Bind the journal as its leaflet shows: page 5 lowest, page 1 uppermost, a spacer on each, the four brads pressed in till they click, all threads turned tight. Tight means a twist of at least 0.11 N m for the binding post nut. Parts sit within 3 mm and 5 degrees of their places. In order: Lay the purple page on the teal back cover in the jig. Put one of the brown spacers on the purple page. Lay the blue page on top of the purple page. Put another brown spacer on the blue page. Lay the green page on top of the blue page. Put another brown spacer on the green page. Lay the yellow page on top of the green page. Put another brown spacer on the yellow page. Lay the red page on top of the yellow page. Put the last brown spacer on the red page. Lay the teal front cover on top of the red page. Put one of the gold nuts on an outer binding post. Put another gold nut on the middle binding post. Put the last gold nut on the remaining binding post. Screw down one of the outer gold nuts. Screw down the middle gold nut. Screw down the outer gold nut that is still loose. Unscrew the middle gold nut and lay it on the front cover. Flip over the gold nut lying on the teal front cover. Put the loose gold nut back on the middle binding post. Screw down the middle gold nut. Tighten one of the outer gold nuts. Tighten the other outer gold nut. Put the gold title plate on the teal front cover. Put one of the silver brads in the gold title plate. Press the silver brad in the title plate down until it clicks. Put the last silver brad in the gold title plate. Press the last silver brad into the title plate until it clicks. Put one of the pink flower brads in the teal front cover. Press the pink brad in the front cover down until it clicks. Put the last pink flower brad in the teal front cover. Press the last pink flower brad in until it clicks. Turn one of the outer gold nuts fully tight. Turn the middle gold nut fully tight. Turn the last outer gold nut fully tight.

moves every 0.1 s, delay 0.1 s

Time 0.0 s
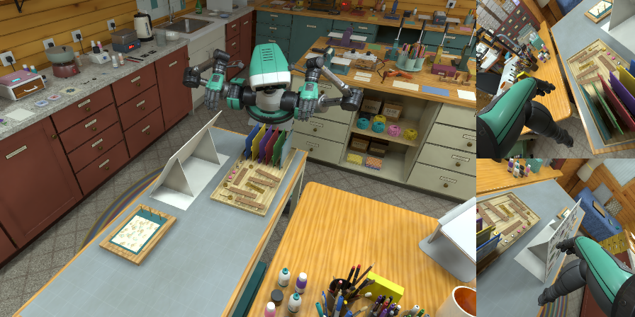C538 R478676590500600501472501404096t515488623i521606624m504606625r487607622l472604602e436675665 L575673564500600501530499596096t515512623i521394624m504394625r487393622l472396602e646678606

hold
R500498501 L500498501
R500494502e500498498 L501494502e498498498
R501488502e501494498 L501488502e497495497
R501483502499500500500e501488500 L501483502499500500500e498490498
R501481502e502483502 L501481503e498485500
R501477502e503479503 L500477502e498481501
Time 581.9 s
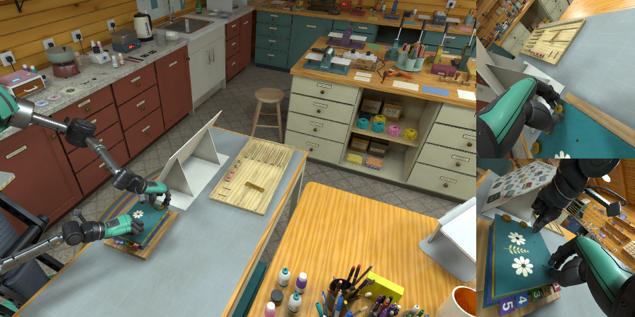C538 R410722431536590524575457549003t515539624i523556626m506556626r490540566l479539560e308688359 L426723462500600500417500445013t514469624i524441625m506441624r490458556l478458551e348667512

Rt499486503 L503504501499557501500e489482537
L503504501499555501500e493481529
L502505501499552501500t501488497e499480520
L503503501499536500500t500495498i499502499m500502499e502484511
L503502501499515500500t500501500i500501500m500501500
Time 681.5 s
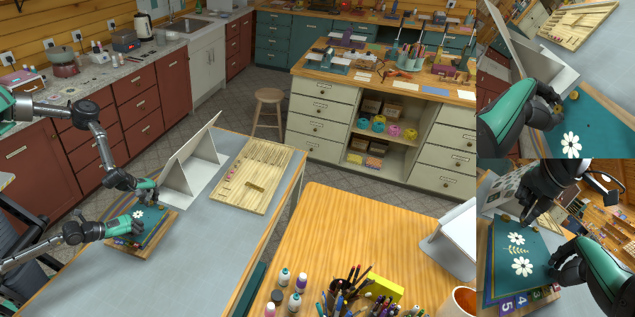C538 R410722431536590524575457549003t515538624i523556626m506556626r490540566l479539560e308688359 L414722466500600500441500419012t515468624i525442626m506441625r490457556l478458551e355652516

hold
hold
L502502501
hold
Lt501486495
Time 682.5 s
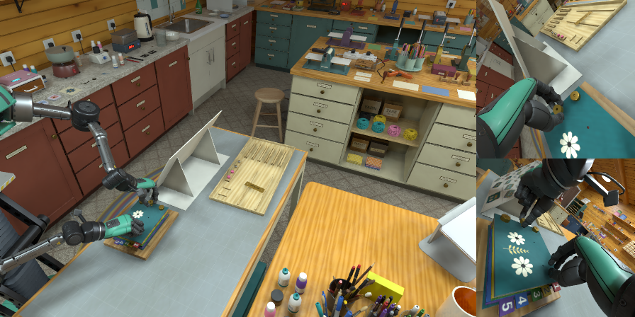C538 R410722431536590524575457549003t515539624i523556626m506556626r490540566l479539560e308688359 L414722466500600500444500417012t515468624i525443626m506441625r490457556l478458551e355653516

R503486495
R505481489t499494502
R508481479t501506500 Li498509497
R511483470t501511498
R512485464
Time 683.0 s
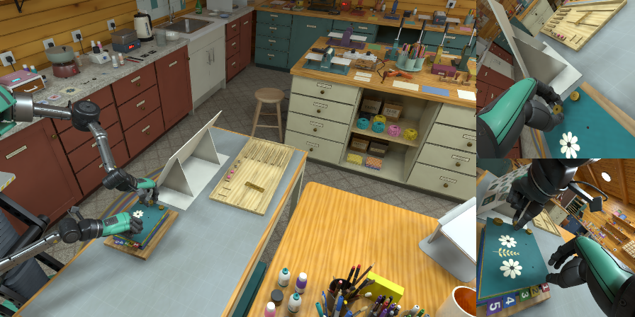C538 R411715427536590523576457550014t514527627i523556626m506556626r490540566l479539560e309686355 L414722466500600500444500417012t515468624i524442626m506441625r490457556l478458551e355653516

R512486465t500506498
R508492478t500502499 L501499500500502500500
R504498492 L501496500500506500500
L501496499500512500500
L500499497500518501500
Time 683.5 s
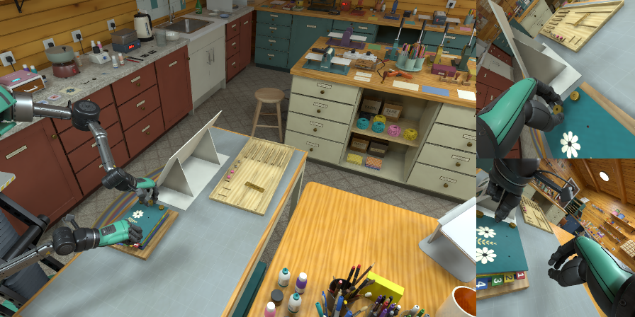C538 R415709414536590523576457550003t515538624i523556626m506556626r490540566l479539560e311681346 L414721466500600500441500419012t515468624i524443626m506441625r490457556l478458551e355652517

L499501496500521500500
L500502496500521500500
L500502496500520500500e497492511
L500502496500520500500
L499502496500521500500
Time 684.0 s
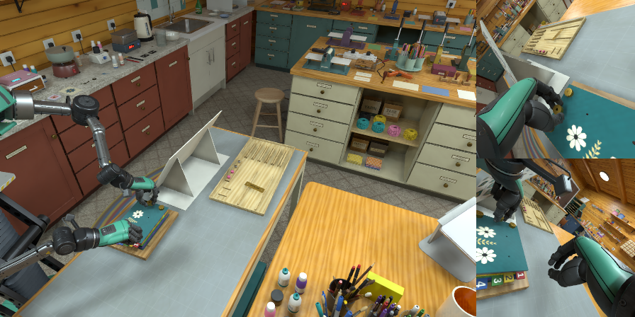C538 R415709414536591523576458550003t515538624i523556626m506556626r490540566l479539560e311681346 L413721464500600500418500443012t515468624i524443626m506441625r490457556l478458551e353649523

L499503497500521501500
L500502497500521501500t501486496m500506498
L499502496500521500500
L499503496500520500500
L499503496499520500500
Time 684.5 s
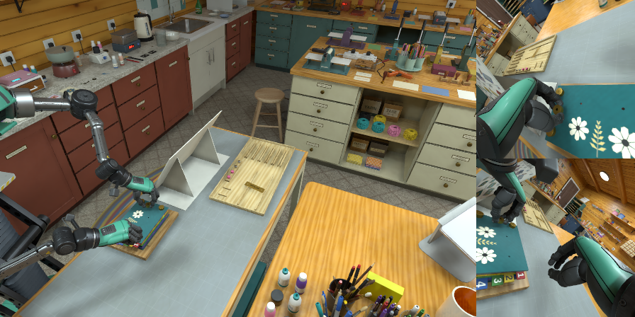C538 R415709414536591523576458550003t515538624i523556626m506556626r490540566l479539560e311681346 L412721462500600500403500476012t515468624i524443626m506440625r490457556l478458551e350647529

L500502497499521500500e497492508
L500502497500521500500
L500502496500521501500
L499503497500520501500
L499502497500520500500
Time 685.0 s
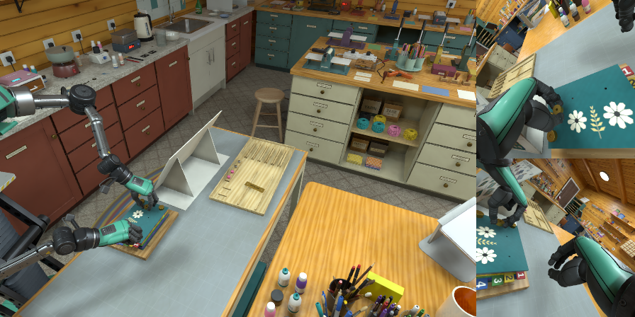C538 R415709414536591523576458550003t515538624i523556626m506556626r490540566l479539560e311681346 L411721459500600500401500511012t515468624i524443626m506440625r490457556l478458551e347644533

L499503496500521500500
L500502496500521500500
L500502497500521501500
L500502497500520501500
L499503497500520501500e504491498
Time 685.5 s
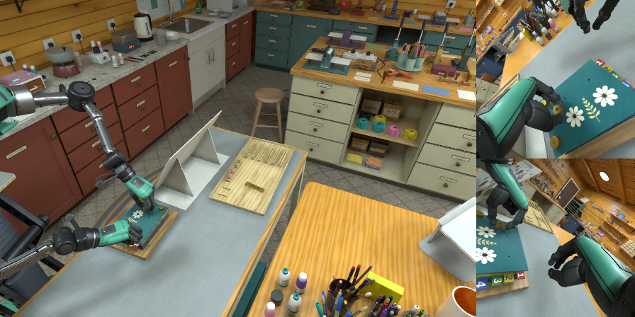C538 R415709414536591523576458550003t515538624i523556626m506556626r490540566l479539560e311681346 L410721457500600500411500546012t515468624i524443626m506440625r490457556l478458551e346641535

L499504496500520500500
L500505497500518500500
L500508498500512500500
L501508500
L501507501
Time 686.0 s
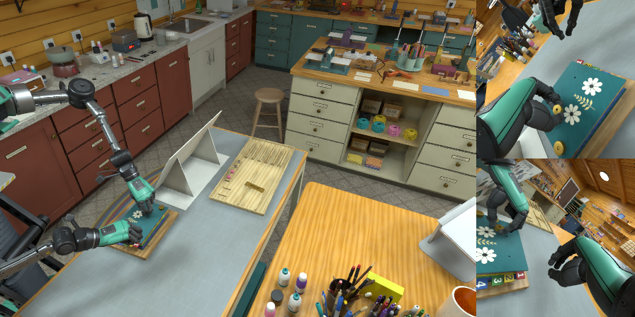C538 R415709414536591523576458550003t515538624i523556626m506556626r490540566l479539560e311680346 L409723455500600500428500570012t515468624i524443626m506440625r490457556l478458551e348638534

L502504502
hold
hold
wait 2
R503502502
R504502502
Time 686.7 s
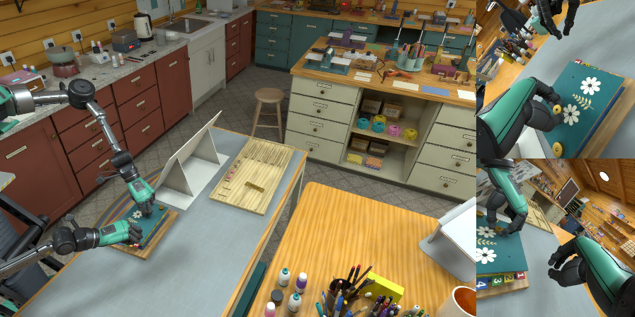C538 R415709414536591523576458550003t515538624i523556626m506556626r490540566l479539560e311680346 L409724455501600500429501571012t515469624i524443626m506440625r490457556l478458551e348639534

hold
R502502501
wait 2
L502503502t501490497i498506498m500504498
L502502502t500498500i500501500m500501500
Lt500501500i500499500m500499500
L502501502t500501500i500498500m500498500
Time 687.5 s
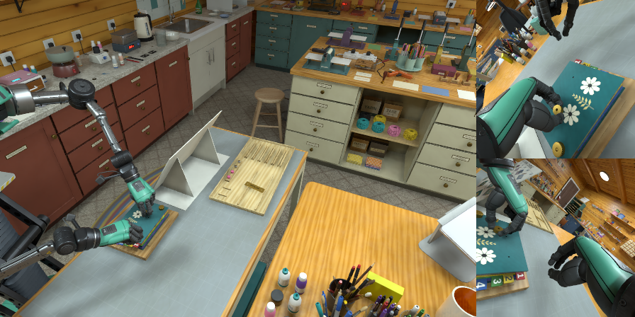C538 R416709414536591523576458550003t515538624i523556626m506556626r490540566l479539560e311680346 L409724455500600500429501571013t515469624i524443626m505440625r490457556l478458551e348639534

L502495502500500501500t500501500i500498500m500498500
L502488502499500502500t500502500i500497500m500498500
L503485502495500505500t501506500i500491500m500494500r500501502l500501501
L503487503491500509500t501505500r500503503l501502505
L504488503489500512500t500502500m501495500r500501505l500501504
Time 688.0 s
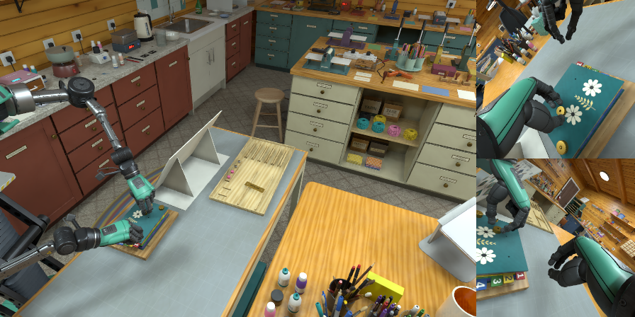C538 R416709414536591523576458550003t515538624i523556626m506556626r490540566l479539560e311680346 L409721455499600499429500570019t514472625i524439626m506437625r490457556l478458551e347637535

L504490504489500513500i499498500r500501503l501502504
L504491504488500513500t500499500r500500502l500501504
L503492503489500511500r500500502l501501504
L502495502492500507500r500500502l500500503
L502499501r500500502
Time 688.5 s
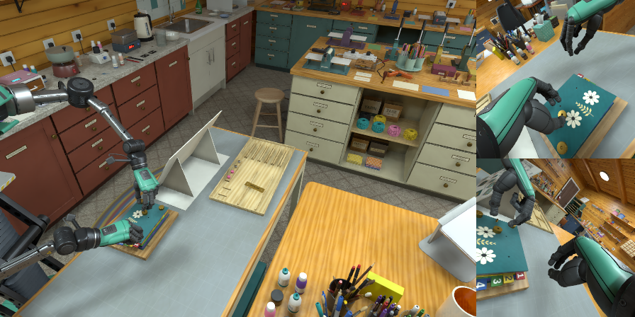C538 R416709414536591523576458550003t515538624i523556626m506556626r490540566l479539560e311680346 L409713455479595478429500570029t515475625i523432626m506431625r490459562l479461558e346638536

L502501501499500501500r500500502
L502502501r500500502
Lr500500502
Lt500501500i500498500m500501500
Lt500509502i499489502m499509494
Lt500522501i496476501m499522477
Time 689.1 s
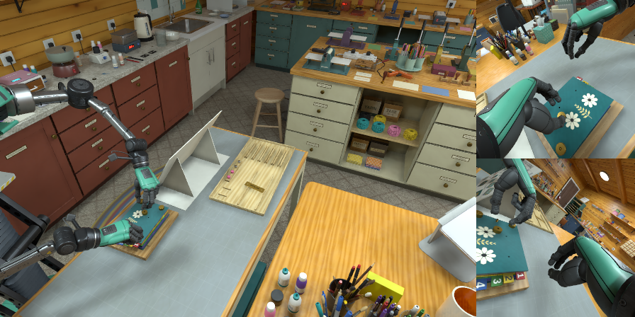C538 R416709414536591523576458550003t515538624i523556626m506556626r490540566l479539560e311680346 L409712455476594475429500570029t515475625i523431626m506431625r490459565l478461559e346639536

Lt500531499i494469498m499523462
Lt500528497i494475496m502512462r500501501
Li495486497m501504477
Lm500501490
Lm500501494
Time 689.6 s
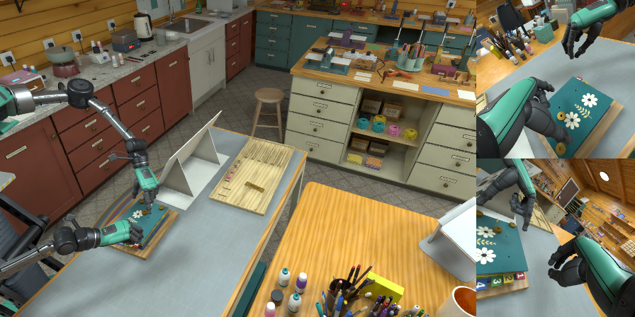C538 R416709414536591523576458550003t515538624i523556626m506556626r490540566l479539560e311680346 L409712455476594475429500570070t515510624i516395624m506456580r490460566l478461559e346639536

Lm500500496
L502503501t500491501i500505501
L502505501t500485501i500510501
L502507502t500485501i500512501
L503507502t500488500i500508499
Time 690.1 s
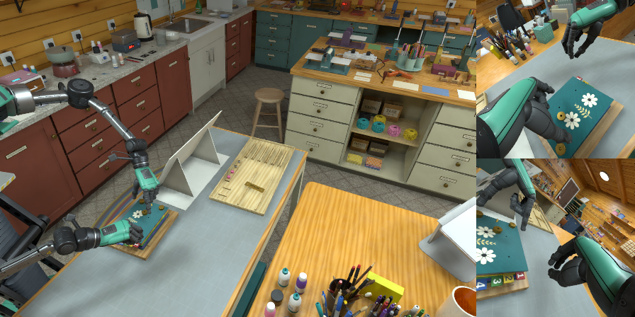C538 R416709414536591523576458550003t515538624i523556626m506556626r490540566l479539560e311680346 L409713455476594475429500570064t515507624i515400626m506457575r490460566l478461559e346639536

L503507502t500487500i500509499
L503506501t500486500i500510500
L502507502t500488500i500512500
L502507502t500490500i500512500
L502507502t500492500i500512500
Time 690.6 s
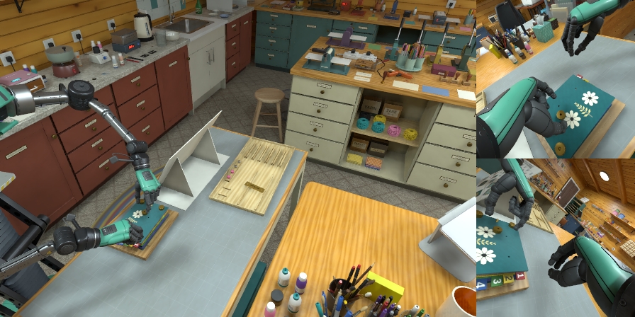C538 R416709414536591523576458550003t515538624i523556626m506556626r490540566l479539560e311680346 L410715455476594475429500570030t515483624i515419626m506457575r490460566l478461559e346641536

L503507502501500500500t500499500i500503500m500500499r500500499e503495498
Li500501500
Lt500501500i500502500
L502505501t501494499i501508499
L502510501t500498500i500502500m500500501r500500501
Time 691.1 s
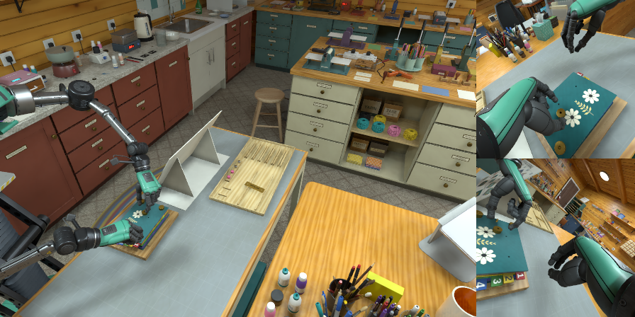C538 R416709414536591523576458550003t515538624i523556626m506556626r490540566l479539560e311680347 L410717456476594476429500570022t515479624i515428626m506457574r490460566l478461559e347640535

L502514501t500496499i500503499m500499500r500499500
L502514501t499500500i499499500m500500501
L502513502
L502510501t500501501
L502508501r500501501
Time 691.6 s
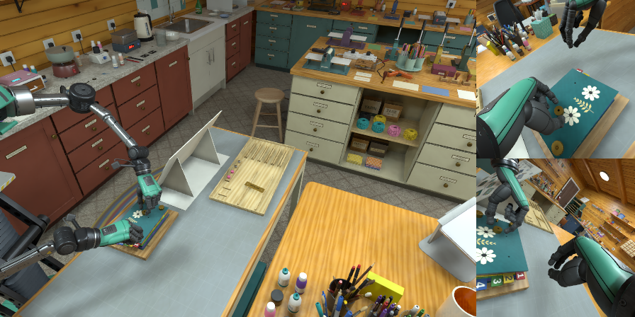C538 R416709414536591523576458550003t515538624i523556626m506556626r490540566l479539560e311680347 L410722456476594476429500570016t515475624i515432625m506457574r490459566l478461559e347643534

L502505501
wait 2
L502503502
L503503502t500496499i500502500
Lt500494499i500504500
Lt499494500
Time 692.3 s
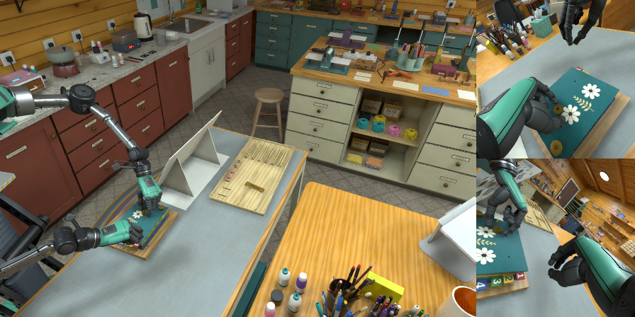C538 R416709414536591523576458550003t515538624i523556626m506556626r490540566l479539560e311680347 L410723456476594476429500570016t515475625i515431625m506457575r490460567l478461559e347644533

Li500504500
Lt500497500i500504500
Lt500495500i500504500
Lt500495500i500501500
Lt500496499i500503499m500500499r500500499
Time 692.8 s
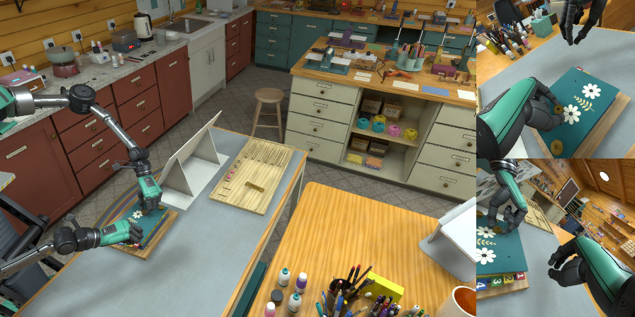C538 R416709414536591523576458550003t515538624i523556626m506556626r490540566l479539560e311680347 L410723456476594476429500570008t515470625i515437626m506457575r490460567l478461559e347644533

Lt500492497i501508498m500500498r500500498l501500499
Lt501489496i502512496m500500497r500500497l501500497
Lm500500497r500500497
Lt500491498i501508498m500500497r500500497l501500497
Lt500493498i501506499m500500497r500500497
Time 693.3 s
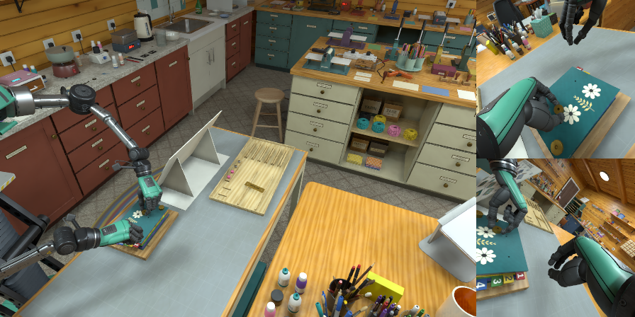C538 R416709414536591523576458550003t515538624i523556626m506556626r490540566l479539560e311680347 L410724456476594476429500570006t516469624i516438625m506457572r490460564l479461557e347644533

Lt500494499i500504499m500500497r500500497l500500498
Lm500500497r500499498l500499498
hold
L502500501501500499500t500492498i501507498m500499498r499499499l500499499
L501496500503500497500t500491498i501508498m500499498r499499498l500499499
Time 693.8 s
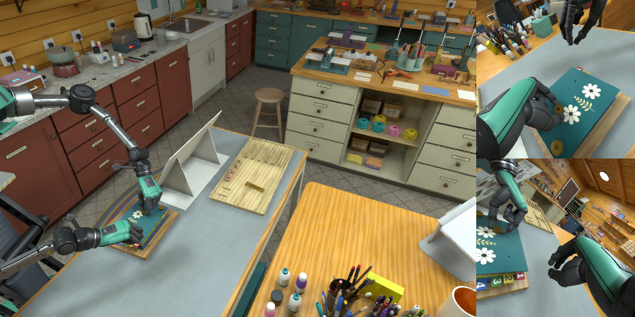C538 R416709414536591523576458550003t515538624i523556626m506556626r490540566l479539560e311680347 L410723456476594476429500570007t515469625i515437625m506457567r491460560l479460554e347644533

L501493499507500493500t500493498i501507498m500499498
L500494499511500489500t501495499i501505499r500499499
L500496499513500487500t501494498i501506498e506475500
L499498498513501487500t501495499i501505499m500501501l500500501e506480498
L499499497513501486500t501494498i501506498r500499501
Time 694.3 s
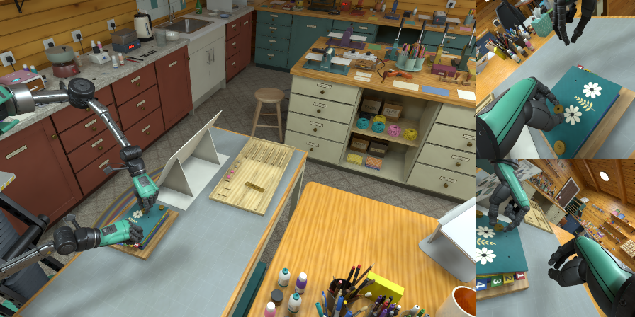C538 R416709414536591523576458550003t515538624i523556626m506556626r490540566l479539560e311680347 L409721456489599490429499570008t515468625i515437625m506455565r490459558l479459553e348637534

L500500498513500486500t501493498i501507498r500499500
L501500499514499486500t500494498i500506498l501500500
L501499499514500486500i500505499
L500499498514500486500
L499500497513500485500t500495499
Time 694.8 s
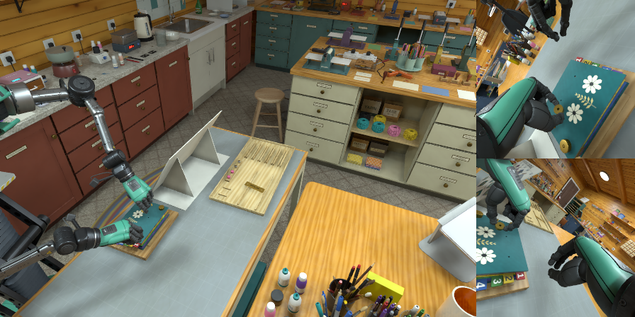C538 R416709414536591523576458550003t515538624i523556626m506556626r490540566l479539560e311680346 L409720455510599511429499570007t515469624i515437625m507456566r490458559l479459553e349635534

L499501497513500485500r500500501e508506488
L499502498514500486500i501507498
L500503498514500486500t501494499
L499505498514500486500i501505499
L498505498514500486500m500500501
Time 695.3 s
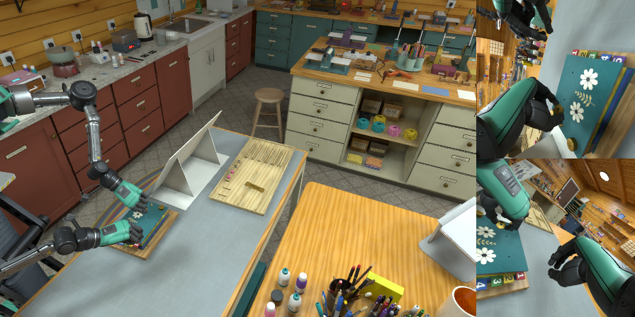C538 R416709414536591523576458550003t515538624i523556626m506556626r490540566l479539560e311681346 L409720455535587536429500570007t515469624i515438625m507456566r490458559l479459553e352639529

L498505498514500486500
L499506498513500486500
L500506498513500486500
L499507499514500487500e509511473
L499506499514500486500e509511471
